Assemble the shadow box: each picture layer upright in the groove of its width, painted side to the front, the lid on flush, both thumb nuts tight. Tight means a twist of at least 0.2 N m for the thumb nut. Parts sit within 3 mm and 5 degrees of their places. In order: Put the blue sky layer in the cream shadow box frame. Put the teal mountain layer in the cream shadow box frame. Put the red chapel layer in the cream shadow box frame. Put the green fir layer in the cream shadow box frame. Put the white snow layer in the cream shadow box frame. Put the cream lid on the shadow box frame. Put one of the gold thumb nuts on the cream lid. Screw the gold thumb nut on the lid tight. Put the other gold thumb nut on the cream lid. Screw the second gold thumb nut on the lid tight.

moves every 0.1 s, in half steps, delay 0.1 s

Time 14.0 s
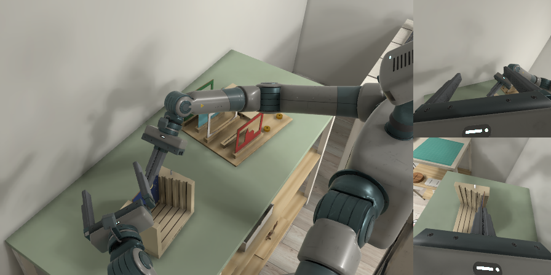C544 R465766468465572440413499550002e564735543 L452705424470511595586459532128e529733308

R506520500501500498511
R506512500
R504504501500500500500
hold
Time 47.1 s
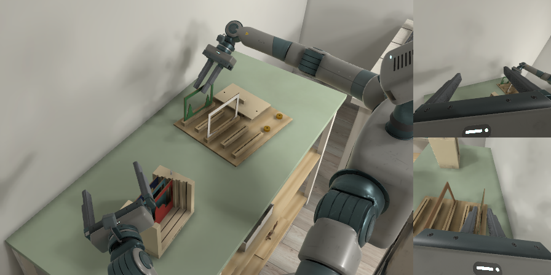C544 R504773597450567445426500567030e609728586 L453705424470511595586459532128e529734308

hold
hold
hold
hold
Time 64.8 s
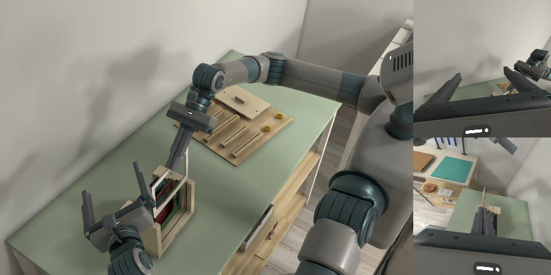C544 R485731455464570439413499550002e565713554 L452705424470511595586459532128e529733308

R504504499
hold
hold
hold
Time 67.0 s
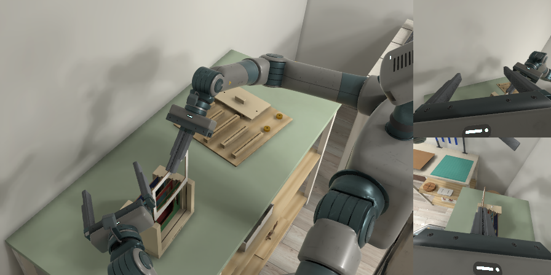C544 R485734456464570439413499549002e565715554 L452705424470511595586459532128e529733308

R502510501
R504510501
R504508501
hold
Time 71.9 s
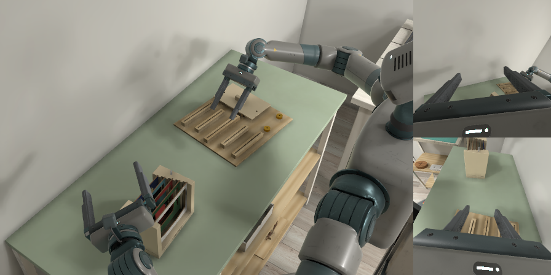C544 R527769563455569443421500561075e642730594 L453705424470511595586459532128e529734308

R551524622500506500500
R549522622500506500500
R549524622
R550526620500504500500
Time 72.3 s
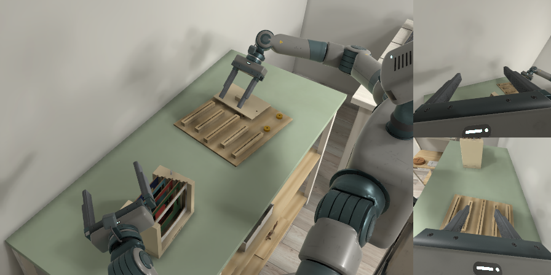C544 R535773582453569444423500564075e647730595 L453705424470511595586459532128e529734308

R550528620500506500500
R549530615
R544532604501506498500
R538532589
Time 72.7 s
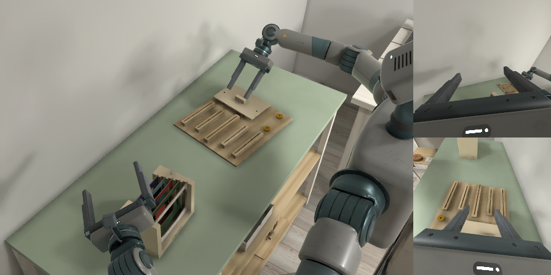C544 R543778603452568445425500566075e648730595 L453705424470511595586459532128e529734308

R529532568
R520532549502502501500
R511532528
R507530512
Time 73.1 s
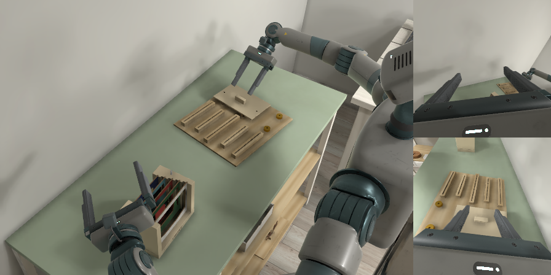C544 R548785615451568446426500567075e644731594 L453705424470512595586459532128e529734308

R504522501
R502514499
hold
hold
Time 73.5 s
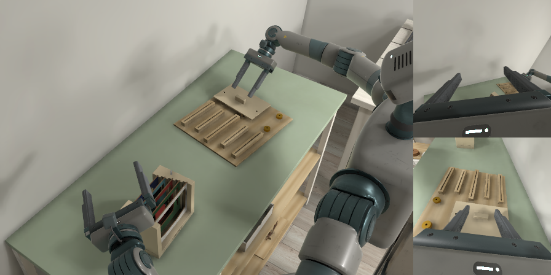C544 R548788616451568446426500567075e643732594 L453705424470511595586459532128e529734308

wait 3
R501498498
hold
hold
R499514496
R497530495
R499540496
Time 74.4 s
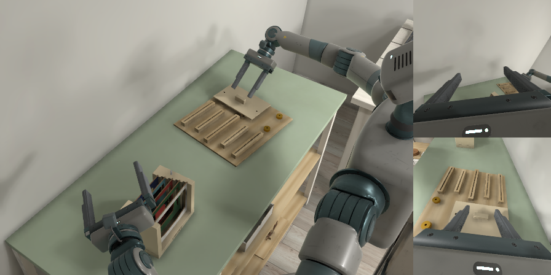C544 R548789615451569446426500567075e642733593 L453705424470511595586459532128e529734308

R501536498
R502530499
R501522498
R502512499
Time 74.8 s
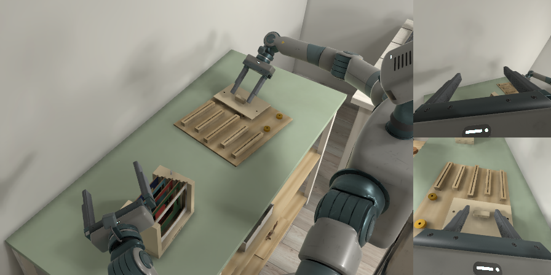C544 R547796615451568446426500567075e641736592 L453705424470511595586459532128e529734308

hold
hold
R502498499500500500460
R502498499500500500460
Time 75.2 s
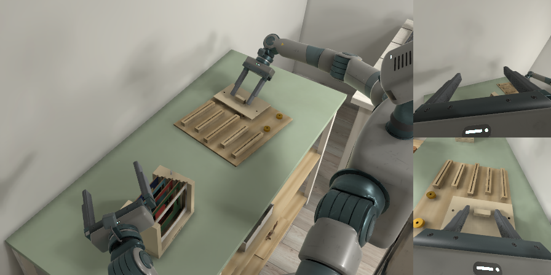C544 R547797615451568446426500567075e640736592 L453705424470511595586459532128e529734308

R500498500500500500460
R500498500500500500490
R501498498500500500490
R502498499500500500490
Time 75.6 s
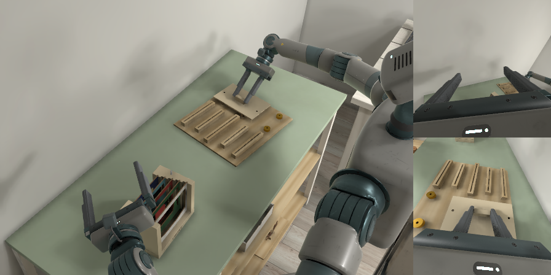C544 R547797615451568446426500567049e640736592 L453705424470511595586459532128e529734308

hold
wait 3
R500484494
R496470484500504500500
R484454460500510500500
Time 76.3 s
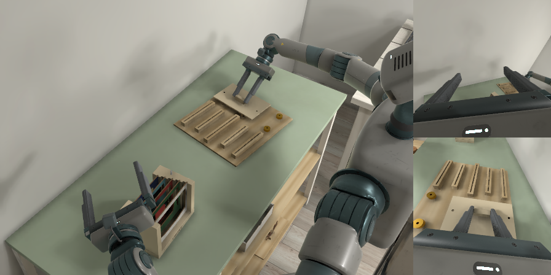C544 R547795614451569446426500568049e642735593 L453705424470512595586459532128e529734308

R474446435500516500500
R462444411500520500500e567486506
R456444396499524502500e560482506
R452448389498526501500
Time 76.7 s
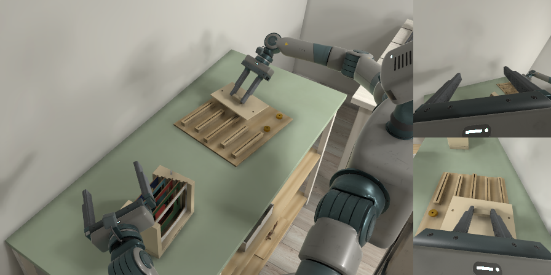C544 R542788603447570452433500574049e651734594 L453705424471511595586459532128e529734308

R453452385498526501500
R451454385498526501500
R453456385498526501500
R451456385498528501500
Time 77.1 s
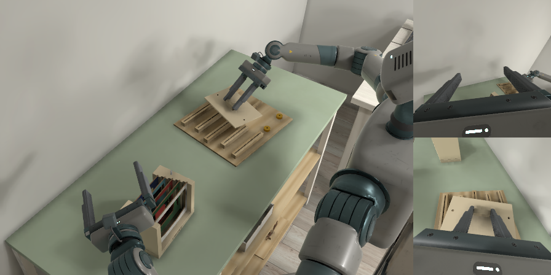C544 R532779582439569462448500585049e658730595 L453705424470511595586459532128e529733308

R453458385499528502500
R451458385499528502500
R453458385498526501500
R452458387498526501500
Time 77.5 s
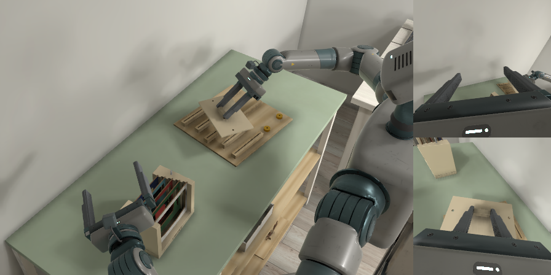C544 R524773564433569472461499592049e655729595 L453705424470511595586459532128e529733308

R452460387498528501500
R452460387499528502500
R452458387499528502500
R454458390500528500500e369532464
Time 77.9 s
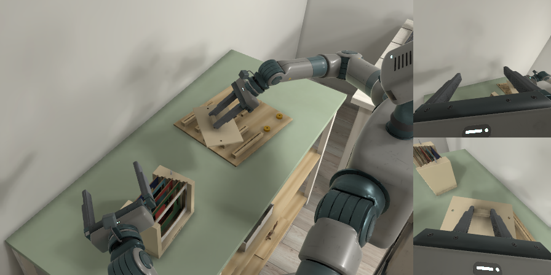C544 R516766544429569483477500597049e641734593 L453705424470511595586459532128e529733308

R454460390498528499500e358528452
R456460390498528499500e351524440
R456460388499528502500e348520429
R456460388499528502500e343512415
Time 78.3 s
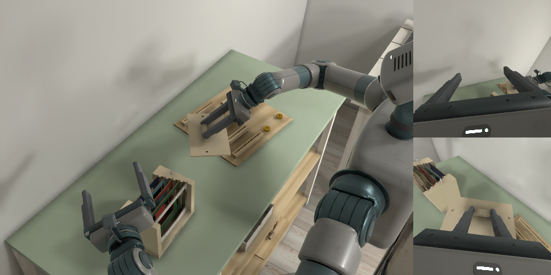C544 R507760525428569495494500600049e617740585 L452705424470512595586459532128e529733308

R456460388500528500500e342502404
R456460388500528500500e345488395
R457460386500528500500e350452398
R457462386500528500500e358412407
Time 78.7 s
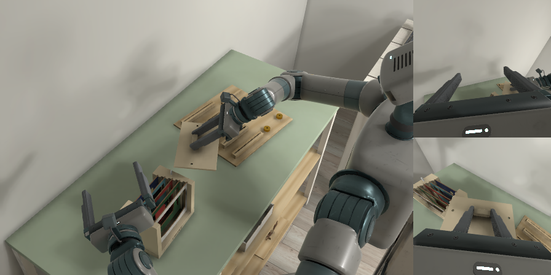C544 R498753503428569510513500599049e583739565 L452705424470511595586459532128e529733308

R459462387500528500500e366382407
R459466387500526500500e377376395
R459470387500526500500e389374382
R458476389500528500500e403374371
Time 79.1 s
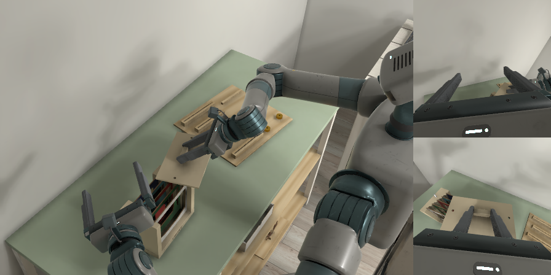C544 R491747485430569520528500596049e566723552 L452705424470511595586459532128e529733308

R460484391498528501500e419380365
R465496401498524501500e438400371
R470508413498520501500e453420383
R478524436500514500500e470446407 Le498502501
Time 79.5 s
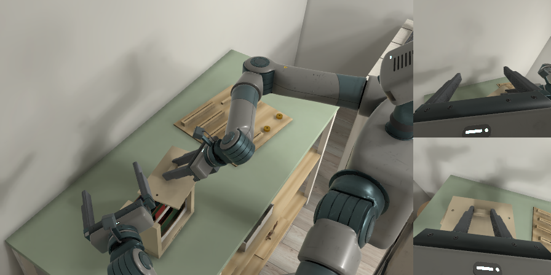C544 R482746464435569533545500589049e549699525 L452705424470511595586459532128e529733308

R485534456500510500500e481482433
R494536478e488506459
R499532489498502501500e495516480
R503524497e498514491
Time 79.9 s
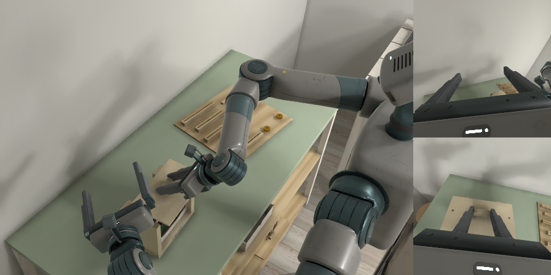C544 R480752459437569536549500587049e546697516 L452705424470511595586459532128e529733308

R504514499e499512496
R504506499500500500500
hold
hold
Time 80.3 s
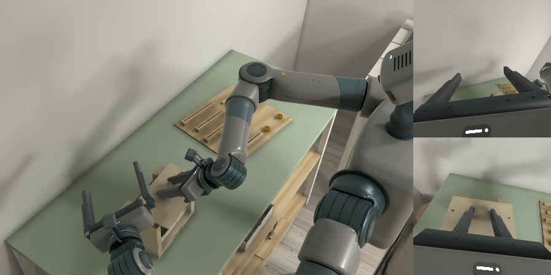C544 R480755458437569535549500587049e546699516 L453705424470511595586459532128e529733308

R502496501
hold
hold
hold
R504496501
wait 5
